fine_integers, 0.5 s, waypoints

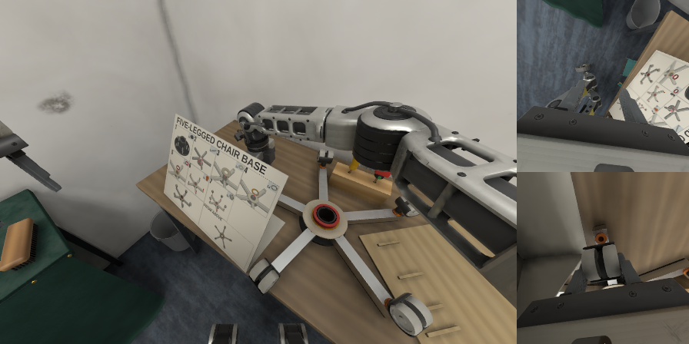R 506 -18 102, -10 -16 -98, 85 -52 0, 49. L 272 363 307, -1 -1 -100, 91 -40 0, 62. Base. Head 0 46. Camera 121 1 528, 69 0 -72, 0 -100 0
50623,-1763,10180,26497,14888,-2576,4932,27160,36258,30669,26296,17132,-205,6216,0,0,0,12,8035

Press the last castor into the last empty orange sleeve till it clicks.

50822,-1363,9780,26494,14909,-2469,3958,27203,36150,30588,26416,17165,-112,6217,-22,-2,-1,11,8031
